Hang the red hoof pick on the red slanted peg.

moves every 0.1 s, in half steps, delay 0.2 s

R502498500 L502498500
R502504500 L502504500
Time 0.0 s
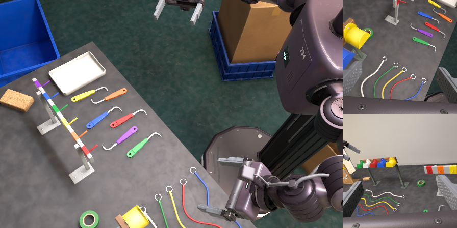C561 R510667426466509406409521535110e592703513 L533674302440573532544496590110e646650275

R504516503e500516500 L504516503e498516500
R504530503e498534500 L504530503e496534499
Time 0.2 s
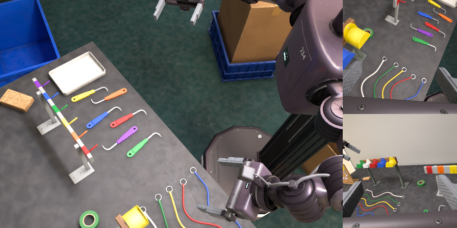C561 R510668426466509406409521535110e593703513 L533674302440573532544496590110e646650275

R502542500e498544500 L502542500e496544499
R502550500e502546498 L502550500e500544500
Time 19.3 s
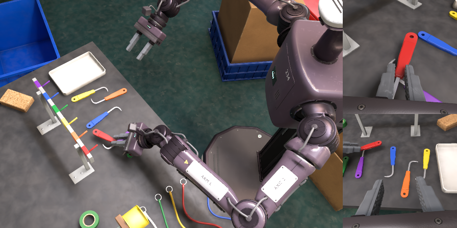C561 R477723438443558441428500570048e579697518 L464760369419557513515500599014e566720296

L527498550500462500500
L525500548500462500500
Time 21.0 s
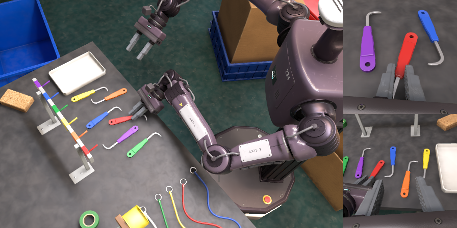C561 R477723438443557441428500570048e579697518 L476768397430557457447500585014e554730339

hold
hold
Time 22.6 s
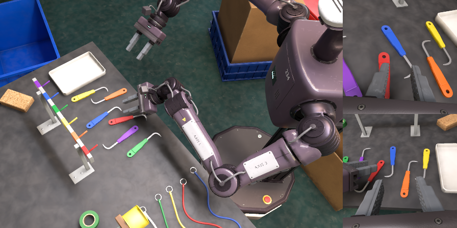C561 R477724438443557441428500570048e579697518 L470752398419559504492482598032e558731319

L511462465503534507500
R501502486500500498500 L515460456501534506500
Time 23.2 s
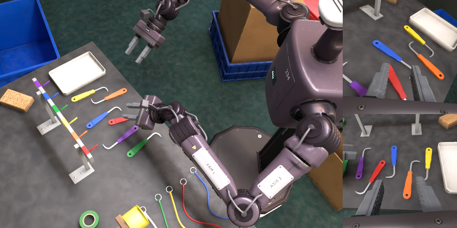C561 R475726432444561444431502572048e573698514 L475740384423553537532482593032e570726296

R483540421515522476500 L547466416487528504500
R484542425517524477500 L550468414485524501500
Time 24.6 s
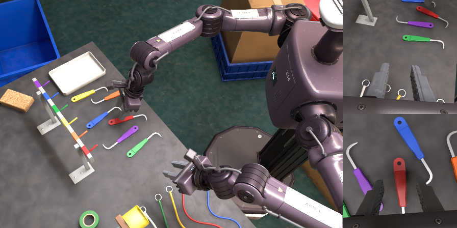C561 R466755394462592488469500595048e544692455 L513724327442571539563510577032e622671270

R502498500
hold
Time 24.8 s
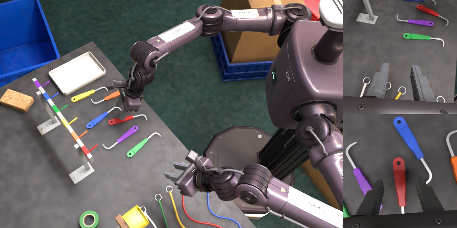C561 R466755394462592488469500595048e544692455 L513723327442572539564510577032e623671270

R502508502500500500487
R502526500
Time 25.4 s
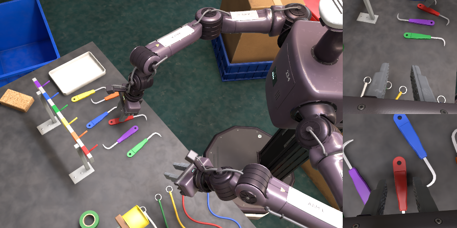C561 R466763393462592488468500595035e545696454 L512724327442572538563510577032e622671270

R502524500498500500500
R504518501
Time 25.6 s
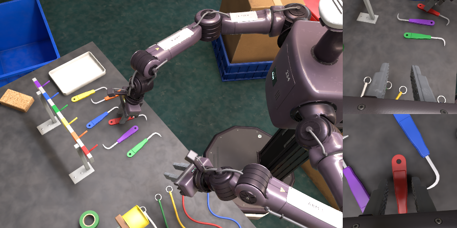C561 R466767393462592488468500595035e545698454 L512724327442572538564510577032e622671270

R504512503
hold
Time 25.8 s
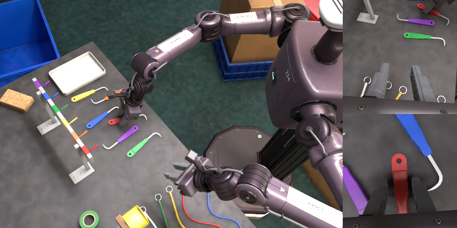C561 R466769393462592487468500595035e545699454 L513724327442572538564510577032e622671270

R502500502
R502498502500500500466
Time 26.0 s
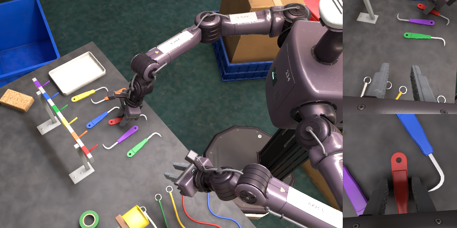C561 R466770393462592487468500595035e545699454 L513724327442572538564510577032e622671270

hold
hold
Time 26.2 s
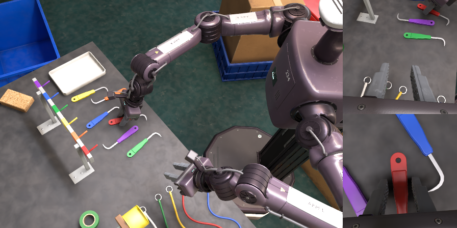C561 R466770393462592487468500595035e545699454 L513724327442572538563510577032e622671270

hold
hold
hold
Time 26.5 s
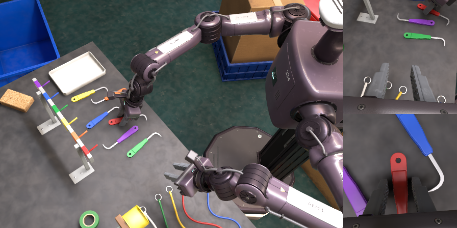C561 R466770393462592487468500595033e545699454 L513724327442572538563510577032e622671270

hold
hold
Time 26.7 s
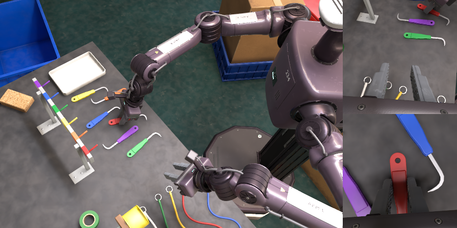C561 R466770393462592487468500595021e545699454 L513724327442572538563510577032e622671270

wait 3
R504498503
R505498503
hold
hold
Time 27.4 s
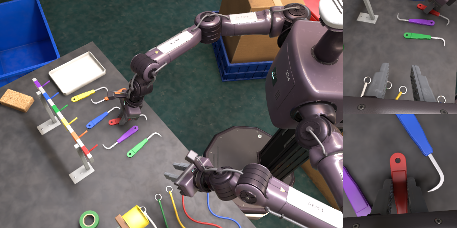C561 R466770393462592487468500595021e545699454 L513724327442572538563510577032e622671270

hold
R502478500
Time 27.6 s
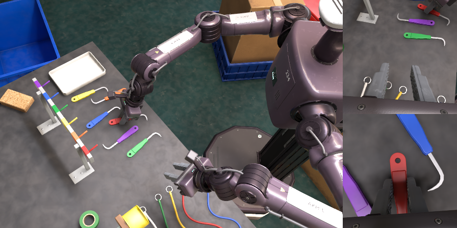C561 R466770393462592487468500595021e545699454 L513724327442572538564510577032e622671270

R503456496
R502438490500500502500
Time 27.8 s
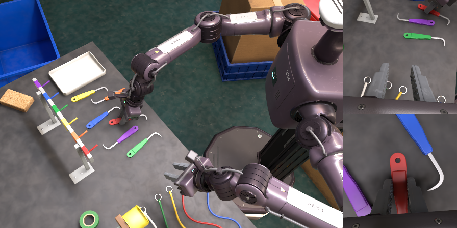C561 R466768393462592487468500595021e545699454 L512724327442572538564510577032e622671270

R502430482497498505500
R498440479491494515500
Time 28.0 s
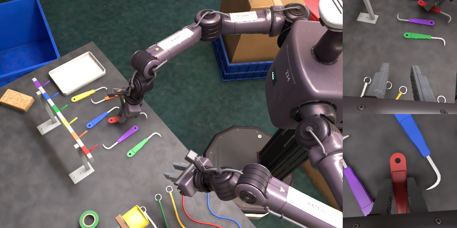C561 R466762392462591487468500595021e545696454 L512724327442572538563510577032e622671270

R494456478485492524500
R494464478482492527500
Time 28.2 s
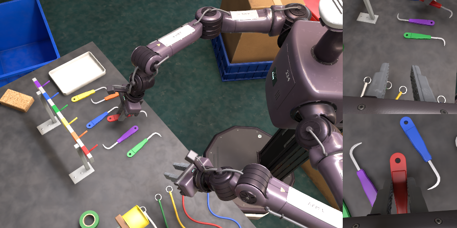C561 R465755389457589484466501594021e544694456 L513724326442572538563510577032e622671270

R494464478480490529500
R495464475480488531500
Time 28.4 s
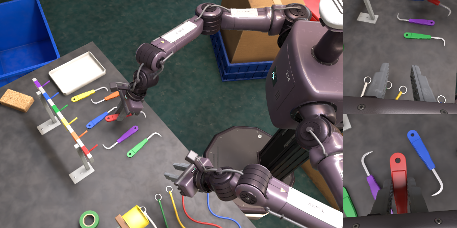C561 R464751387449583477463504593021e545695463 L513723327442572538564510577032e622671270

R495466475480490531500
R495466475482490531500
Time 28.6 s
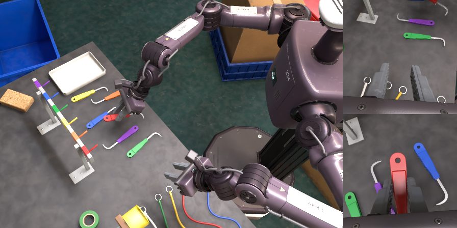C561 R463747384441574468459506591021e546697469 L512724327442572538564510577032e622671270

R495466473482490531500
R495468473482492531500
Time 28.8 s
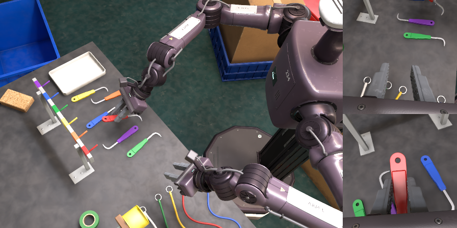C561 R463743381434565461455507589021e547699474 L513724327442572538564510577032e622671270

R493470474482492531500
R493472472481492533500
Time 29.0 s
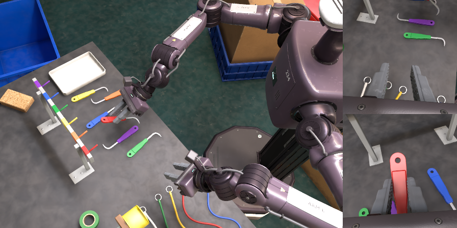C561 R462740378429554455451508587021e548701477 L513724327442572538564510577032e622671270

R493472474481492533500
R495474475481492533500
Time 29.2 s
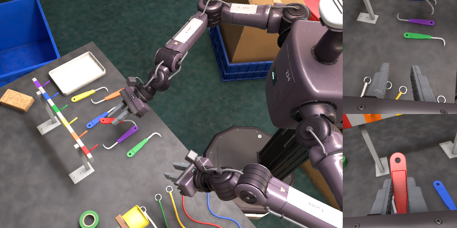C561 R461737374424541449447507585021e549703478 L513724327442572538563510577032e622671270

R493472474481492533500
R493474474481494533500
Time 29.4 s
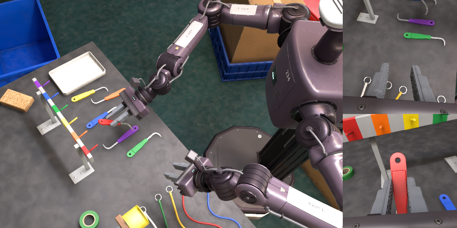C561 R460734372422528445444506583021e550706478 L513724327442572538563510577032e622671270

R494478476481494533500
R494480478481494533500
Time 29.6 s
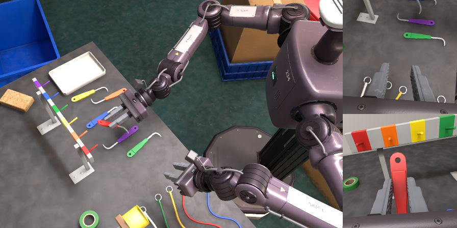C561 R459732368421515441441505581021e550708476 L513724327442572538563510577032e622671270

R494480480482496531500
R493486482487496526500
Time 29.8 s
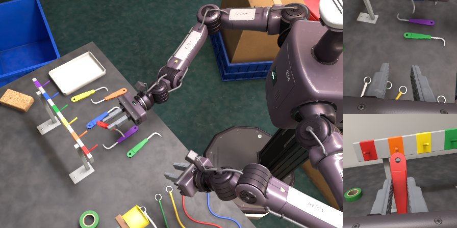C561 R458730366421501439439503579021e550711473 L513724327442572538563510577032e622671270

R493490484490498518500
R498494491494500509500
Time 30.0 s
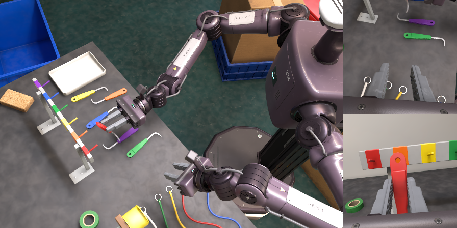C561 R457728364422490438437501578021e550714468 L512724327442572538563510577032e622671270

R502496500
hold
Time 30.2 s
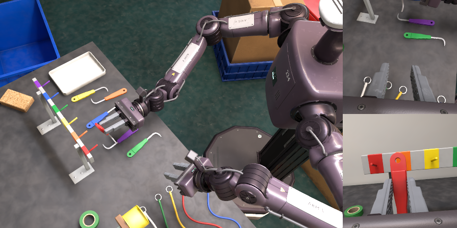C561 R456728362423485438437500578021e550716466 L512724327442572538563510577032e622671270

hold
R514498482
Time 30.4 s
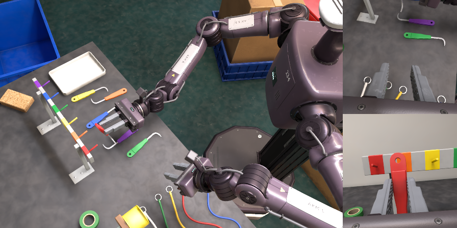C561 R456728362423485438437500578021e550716466 L513724327442572538563510577032e622671270

R524498462500500502500e498502471
R525500456e497504463
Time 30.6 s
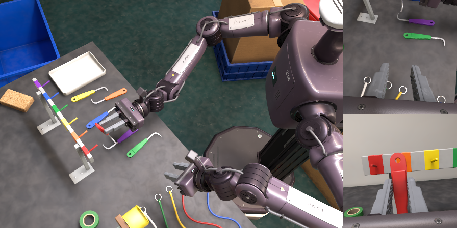C561 R457728361423485438437500578021e550716465 L512723327442572538564510577032e622671270

R518500463498500502500e501506465
R510502469
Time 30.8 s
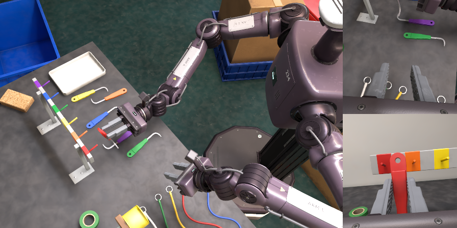C561 R460728356423484438437500578021e550716461 L513724327442572538563510577032e622671270

R501502474498498502500
R494502480
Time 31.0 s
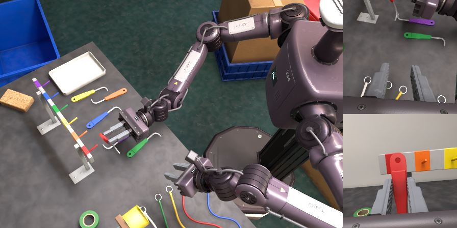C561 R461729352423484438437500578021e550717458 L513724327442572538563510577032e622671270

R490502488
R490502490
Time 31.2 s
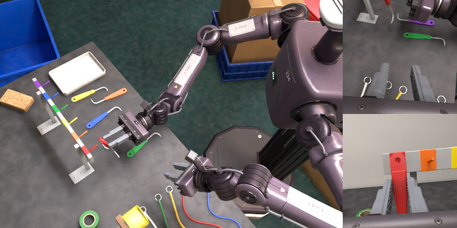C561 R460729349424483438437501577021e550718454 L512724327442572538563510577032e622671270

R489502492
R489502492
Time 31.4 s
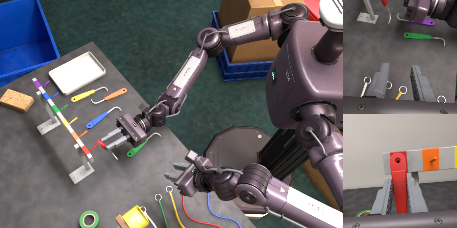C561 R458730348424483438437500577021e550718452 L513724327442572538563510577032e622671270

R489502492
R490502490
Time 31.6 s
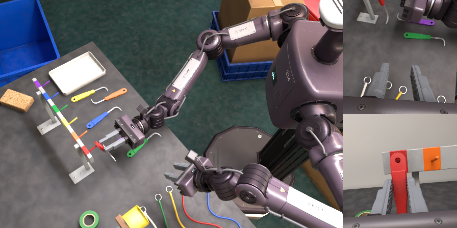C561 R457730347424483438437501577021e551718449 L513724327442572538563510577032e622671270

R487504491500502502500
R487502491
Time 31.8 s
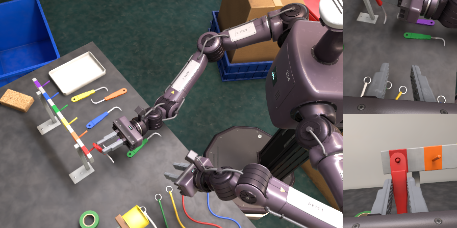C561 R455731345424483438437501577021e551718447 L513724327442572538563510577032e622671270

R491502492498500502500
R497500495
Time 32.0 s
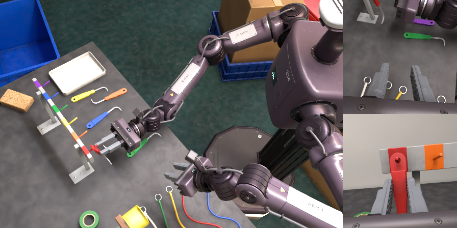C561 R453732344423482438437500578021e552719443 L513724327442572538563510577032e622671270

hold
hold
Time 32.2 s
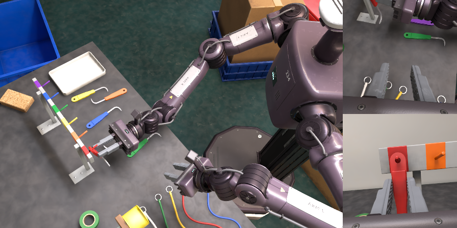C561 R453732343424481438437501578021e553719440 L513724327442572538563510577032e622671270

hold
hold
R504496503500500500523
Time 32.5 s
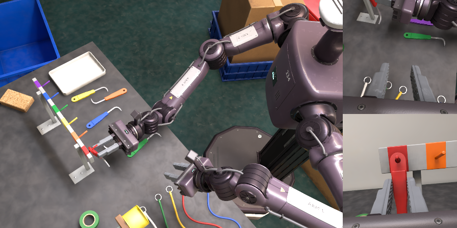C561 R453732343424482438437501578021e553719440 L513724327442572538564510577032e622671270

hold
hold
hold
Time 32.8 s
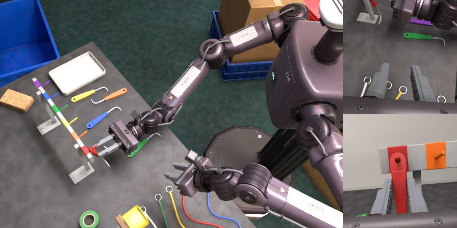C561 R453732343424482438437501578021e552719441 L513724327442572538564510577032e622671270

hold
hold
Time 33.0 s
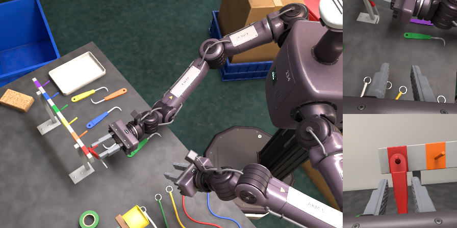C561 R453732343424482438437501578044e552719441 L513724327442572538564510577032e622671270

R505498503
R516498513
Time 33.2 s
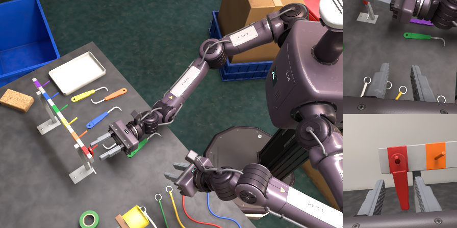C561 R453732343424482438437501578044e552719441 L513724327442572538563510577032e622671270

R531496527502500500500
R545490540505500495500
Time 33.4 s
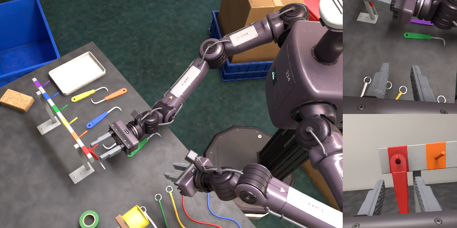C561 R454732344424482438437501577044e552719443 L513724327442572538563510577032e622671270

R554486545508500489500
R558480548508500489500
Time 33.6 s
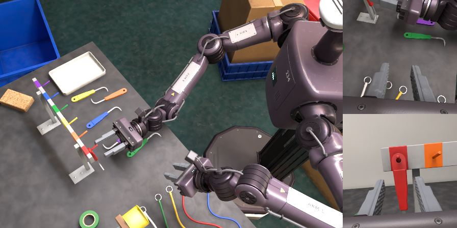C561 R459731348423484438437500578044e551718452 L512724327442572538564510577032e622671270

R555476543508500489500
R544476535508500491500
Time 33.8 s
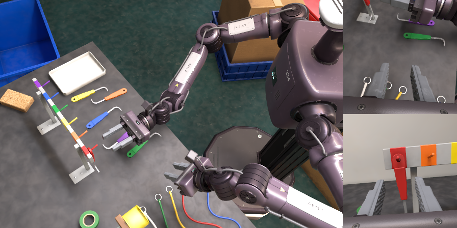C561 R465729353423490438437500578044e550716463 L513723327442572538564510577032e622671270

R534478525
R520486514
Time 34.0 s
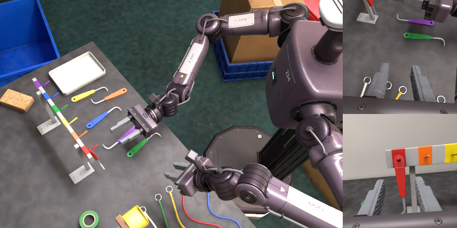C561 R470727357422494437437500578044e550713471 L513723327442572538564510577032e622671270

hold
hold
